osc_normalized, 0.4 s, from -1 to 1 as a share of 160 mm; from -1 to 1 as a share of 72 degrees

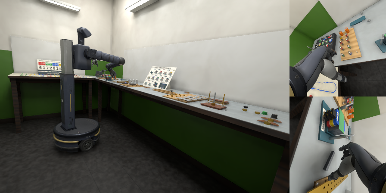R 533 -30 864, 39 -35 -85, 65 76 -1, 70, tips 15 -11 123, 15 103 124, 6 43 74, -10 40 66, -22 39 59. L 454 395 1027, 0 0 -100, -99 -15 0, 62, tips 15 5 125, 15 -99 126, 6 -44 74, -10 -40 66, -21 -39 60. Base. Camera -721 -1656 1025, 76 62 -19, 64 -76 8

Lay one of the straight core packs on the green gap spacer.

[0.014, -0.013, 0.006, 0.223, 0.248, 0.002, -0.45, 0.000, 0.000, 0.000, 0.000, 0.000, 0.000, 0.000, 0.000, 0.000, 0.000, 0.000, 0.000, 0.000, 0.000, 0.000, 0.000, 0.000, 0.000, 0.000, 0.000, 0.000, -0.27, 0.000, 0.000, 0.000, 0.000, 0.000, 0.000, 0.000, 0.000, 0.000, 0.000, 0.000, 0.000, 0.000, 0.000, 0.000, 0.000, 0.000, 0.000]
